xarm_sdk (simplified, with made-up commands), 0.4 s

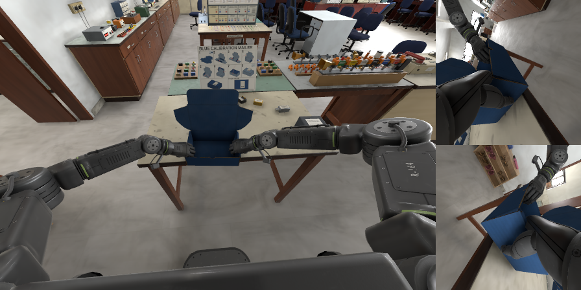R 547 -133 24, 39 1 -92, 6 100 4, 13, tips 13 33 104, 18 59 105, 3 59 104, -11 58 102, -23 58 91. L 546 116 24, 39 -6 -92, 2 100 -6, 6, tips 11 -41 104, 18 -60 104, 4 -60 105, -11 -61 102, -23 -70 92. Base. Head -4 50. Camera 130 -6 592, 64 -4 -77, -7 -100 0
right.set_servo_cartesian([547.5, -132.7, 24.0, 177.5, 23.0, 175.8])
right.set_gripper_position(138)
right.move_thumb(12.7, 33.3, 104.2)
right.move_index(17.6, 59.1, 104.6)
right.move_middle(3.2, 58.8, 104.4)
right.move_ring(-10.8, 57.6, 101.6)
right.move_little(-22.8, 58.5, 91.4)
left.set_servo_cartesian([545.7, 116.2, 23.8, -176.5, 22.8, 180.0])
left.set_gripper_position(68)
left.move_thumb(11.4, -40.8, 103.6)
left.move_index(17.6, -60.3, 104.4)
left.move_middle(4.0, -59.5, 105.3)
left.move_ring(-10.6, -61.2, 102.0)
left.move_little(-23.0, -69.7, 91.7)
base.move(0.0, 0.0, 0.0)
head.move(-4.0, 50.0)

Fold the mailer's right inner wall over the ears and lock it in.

right.set_servo_cartesian([546.9, -130.9, 24.4, 176.9, 23.1, 175.8])
right.set_gripper_position(0)
right.move_thumb(16.8, 66.3, 84.2)
right.move_index(16.9, 44.8, 100.7)
right.move_middle(3.2, 52.8, 102.4)
right.move_ring(-9.8, 53.6, 100.6)
right.move_little(-22.8, 58.3, 91.4)
left.set_servo_cartesian([546.1, 117.2, 18.2, -176.7, 22.9, 180.0])
left.set_gripper_position(4)
left.move_thumb(14.3, -48.9, 101.0)
left.move_middle(3.3, -54.8, 103.4)
left.move_ring(-10.4, -59.3, 101.4)
